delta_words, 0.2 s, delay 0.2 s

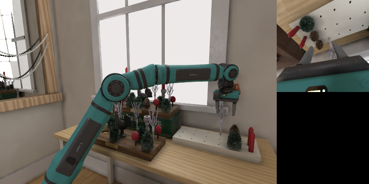R 469 239 792, 14 98 17, -75 -1 66, 65. Camera 445, 0 15 99, 100 2 0

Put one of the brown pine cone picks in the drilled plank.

R right 48 down 59 near 16 tipnear 2 ccw 4 tipleft 2
